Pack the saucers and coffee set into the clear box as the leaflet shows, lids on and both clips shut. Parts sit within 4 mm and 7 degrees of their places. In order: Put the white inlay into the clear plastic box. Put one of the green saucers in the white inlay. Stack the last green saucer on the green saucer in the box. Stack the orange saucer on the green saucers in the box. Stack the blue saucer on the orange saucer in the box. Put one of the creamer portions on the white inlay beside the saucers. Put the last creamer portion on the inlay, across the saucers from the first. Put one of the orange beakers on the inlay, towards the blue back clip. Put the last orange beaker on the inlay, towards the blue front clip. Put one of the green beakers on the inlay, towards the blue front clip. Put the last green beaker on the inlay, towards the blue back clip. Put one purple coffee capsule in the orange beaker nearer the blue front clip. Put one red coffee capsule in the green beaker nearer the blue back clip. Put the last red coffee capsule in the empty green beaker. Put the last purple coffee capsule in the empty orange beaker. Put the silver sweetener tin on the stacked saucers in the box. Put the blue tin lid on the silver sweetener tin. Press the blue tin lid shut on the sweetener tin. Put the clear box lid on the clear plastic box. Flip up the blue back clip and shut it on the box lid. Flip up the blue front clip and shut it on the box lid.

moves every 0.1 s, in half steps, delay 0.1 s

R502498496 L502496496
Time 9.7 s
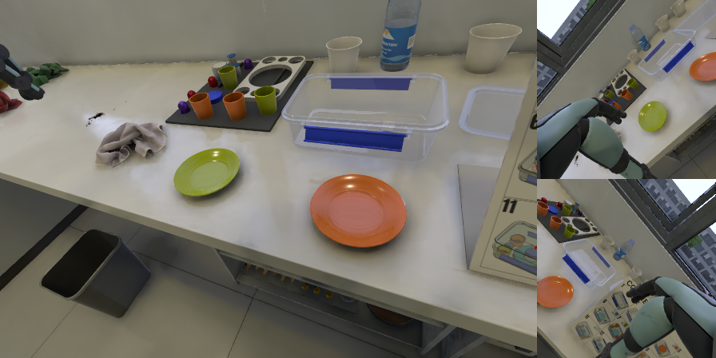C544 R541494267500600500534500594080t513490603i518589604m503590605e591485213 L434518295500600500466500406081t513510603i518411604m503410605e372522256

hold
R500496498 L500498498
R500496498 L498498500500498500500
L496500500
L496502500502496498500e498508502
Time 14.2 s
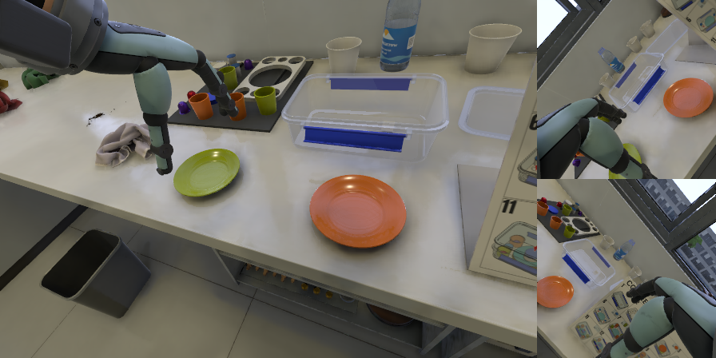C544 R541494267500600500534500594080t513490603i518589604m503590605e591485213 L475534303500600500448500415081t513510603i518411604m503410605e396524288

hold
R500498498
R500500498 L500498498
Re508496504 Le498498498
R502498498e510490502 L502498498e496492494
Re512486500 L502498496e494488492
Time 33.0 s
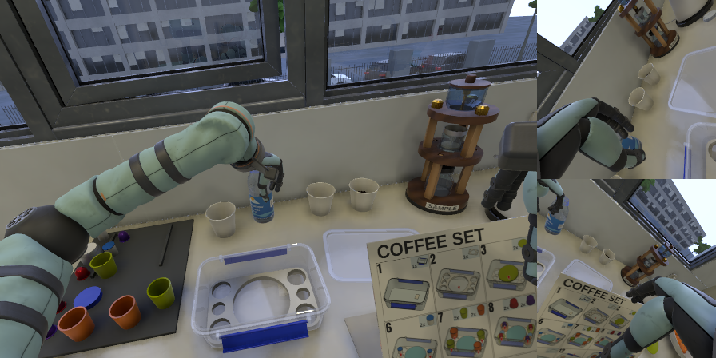C531 R553548295500600500537500593080t513490603i518589604m503590605e606512232 L493577362496600507449504414026t513480604i518441605m503441605e416556314

R496450492e485440479 L498448492e502448488
R498444492e485440481 L498442494e506444488
R500448496e487446484 L500448496e508450488
R502458500e490452490 L502460500e506456488
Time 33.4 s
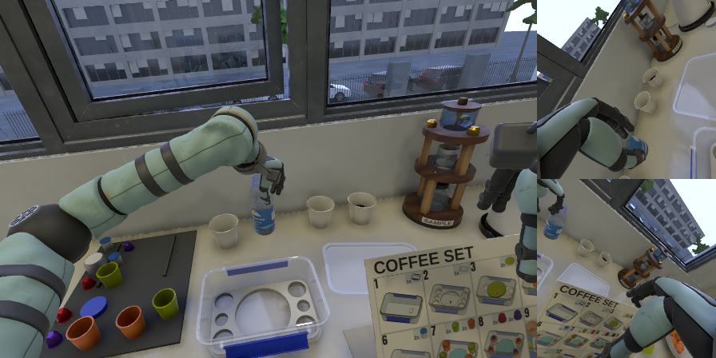C529 R555547299500600501538499593080t513490603i518589604m503590605e606509232 L496576367497600508449505414026t513480604i518441605m503441605e419555318

R502462502e490454492 L502462502e506456488
R502464504e490456492 L502466502e506458490
R502476502500500500500e494464496 L500478500e506468490
R502492500e498480500 L500492498e506486496
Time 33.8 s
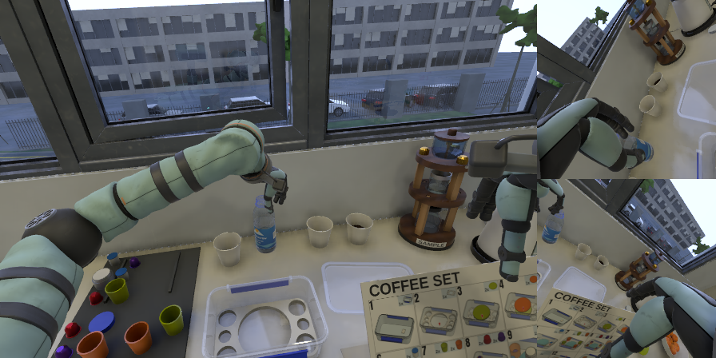C526 R558551306500600500538500592080t513490603i518589604m503590605e606511235 L499580373496600508449505414026t513480604i518441605m503441605e423557321

R500500498500500500500 L500500498500500500500
hold
hold
R500494498
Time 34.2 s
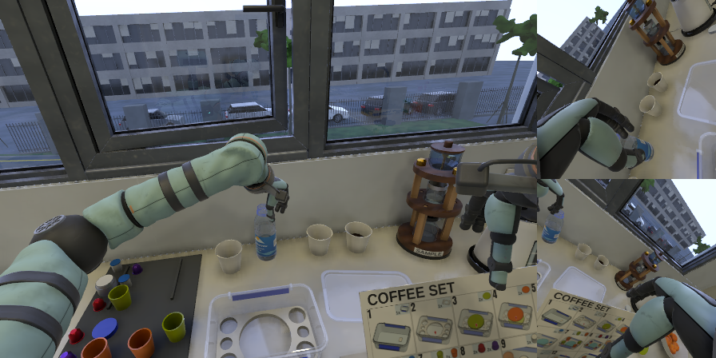C526 R558554308500600500538500592080t513490603i518589604m503590605e607512236 L500583375496600508449505414026t513480604i518441605m503441605e423559322

B500499499
B502494495
B504485488
B506475480
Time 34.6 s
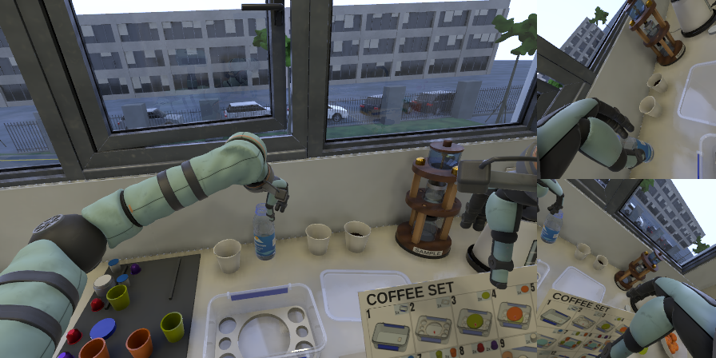C526 R559553307500600500538500592080t513490603i518589604m503590605e610512235 L500583375497600508449505414026t513480604i518441605m503441605e427559322

B508466473
B510458466
B512450460
B513444455
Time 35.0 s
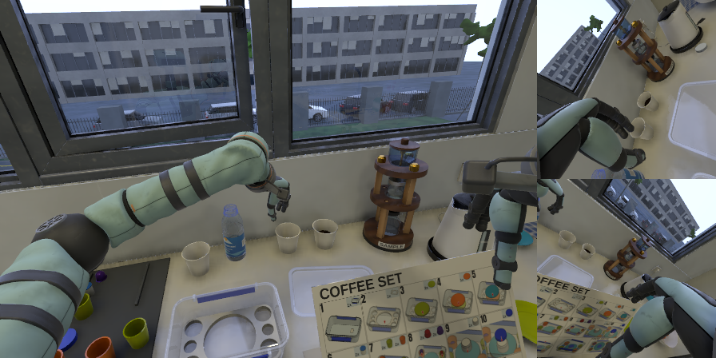C526 R559553307500600500538500592080t513490603i518589604m503590605e611513233 L500583374497600508449505414026t513480604i518441605m503441605e429559322

B514440451
B514437449
B514435448
B514435448
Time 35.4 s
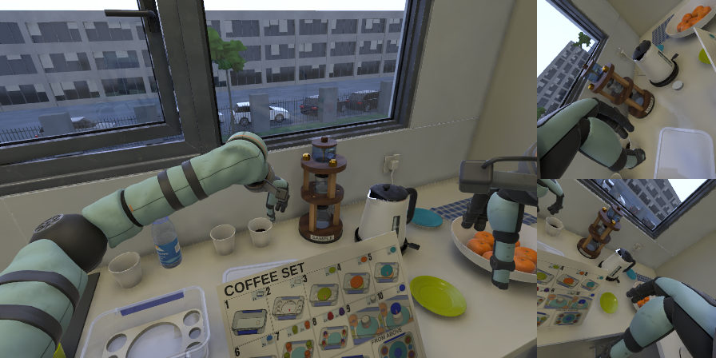C526 R559553307500600500538500592080t513490603i518589604m503590605e611512232 L500583374496600508449505414026t513480604i518441605m503441605e429559322

B514437449
B513440452
B512445456
B511452461
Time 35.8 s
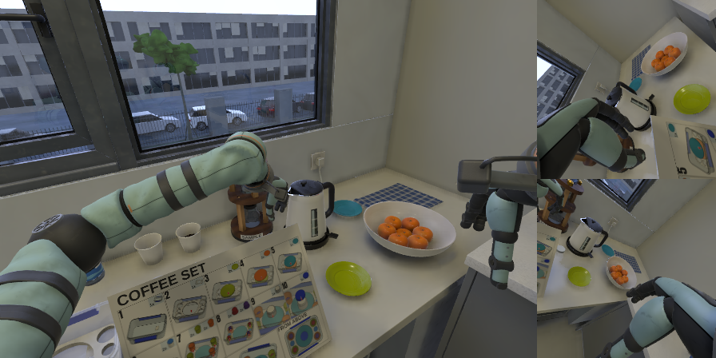C526 R558553307500600500538500592080t513490603i518589604m503590605e609512234 L499583374496600508449505414026t513480604i518441605m503441605e426559322

B510460467
B508468474
B506477481
B503487489
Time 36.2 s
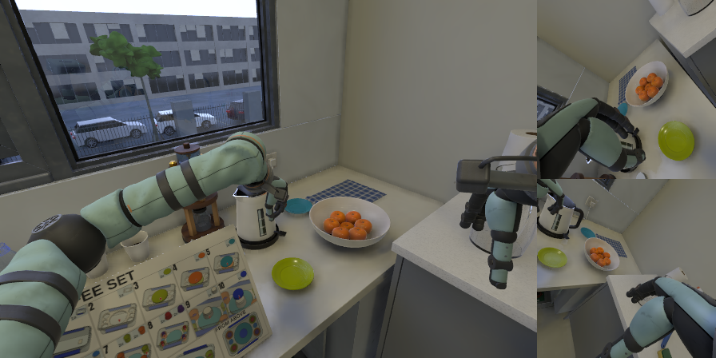C526 R558553307499600500538500592080t513490603i518589604m503590605e606512236 L499582375496600508449505414026t513480604i518441605m503441605e423559322

hold
hold
hold
hold
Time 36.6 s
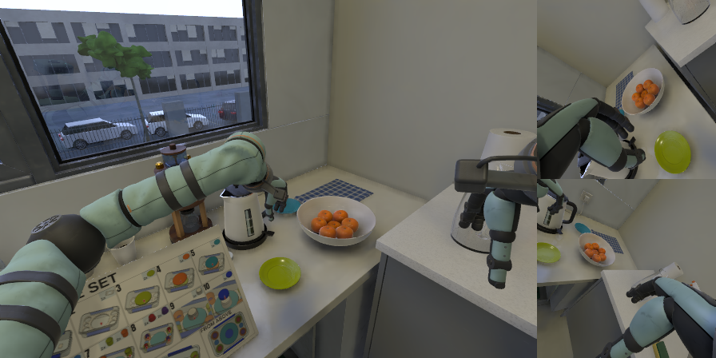C526 R558553307500600500538500592080t513490603i518589604m503590605e607512236 L499582375497600508449505414026t513480604i518441605m503441605e423559322

hold
hold
hold
hold
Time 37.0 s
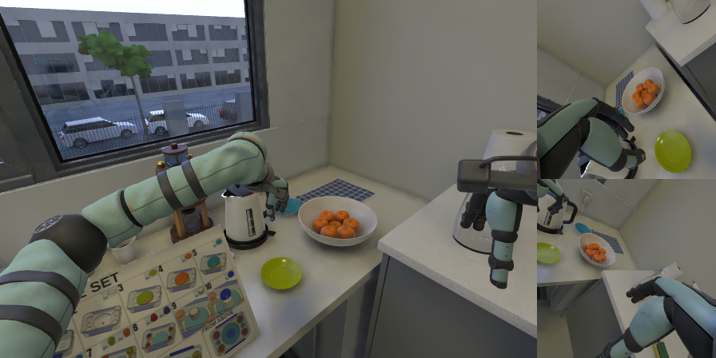C526 R558553307500600500538500592080t513490603i518589604m503590605e606512236 L499583375496600508449505414026t513480604i518441605m503441605e423559322

hold
hold
L500522502502496498500t500502500i500498500m500498500
L502550506504490498500
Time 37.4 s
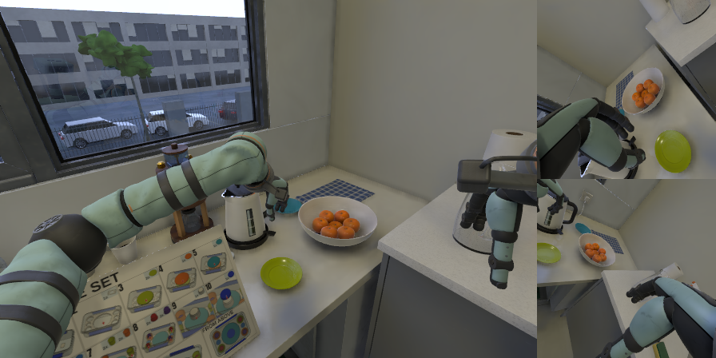C526 R558553307500600500538500592080t513490603i518589604m503590605e607512236 L500583375497600508449505414026t513480604i518441605m503441605e423560322

L500574510506486496500
L501588514508482494500
L499596514508480494500
L499596514508482494500
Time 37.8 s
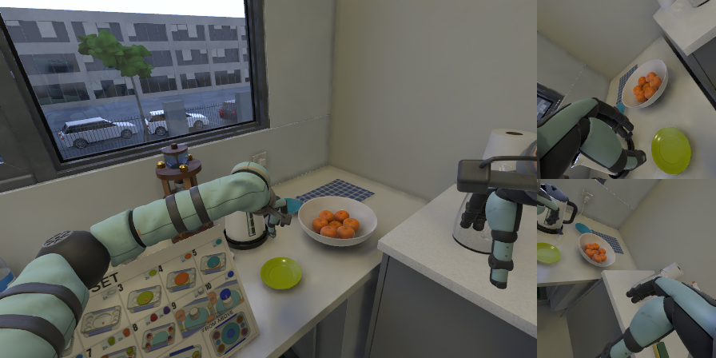C526 R558553307500600500538500592080t513490603i518589604m503590605e606512236 L500601378499599512460511409030t513482604i518439605m503439605e423571321

L501596514510482494500
L501596514510480494500
L501596514508480494500
L501596514508482494500
